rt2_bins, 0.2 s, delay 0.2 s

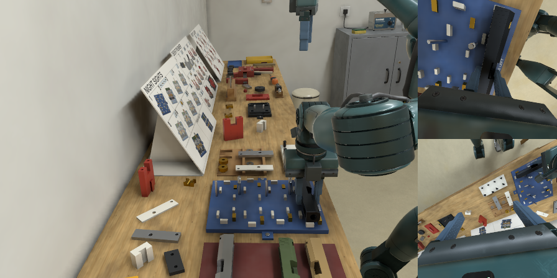R 398 -119 342, 0 0 -100, 0 100 0, 110. L 356 158 31, 1 -5 -100, -97 -23 0, 29. Base. Camera 323 894 510, 31 -86 -41, -95 -32 -6

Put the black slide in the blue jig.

0 128 128 128 128 128 128 0 128 128 126 128 128 128 254 128 128 128
